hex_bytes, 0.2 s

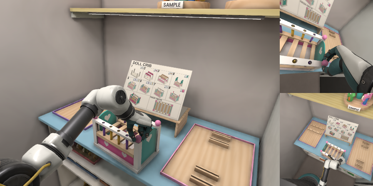R 7 423 548, 0 100 1, 87 0 50, 19, tips 14 30 124, 24 63 125, 6 64 125, -9 41 57, -21 40 52. Base. Camera 601, 1 40 92, 100 -3 0

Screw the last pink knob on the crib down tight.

800800800800800800F58800800800800800800800800800800800800800800800800800800
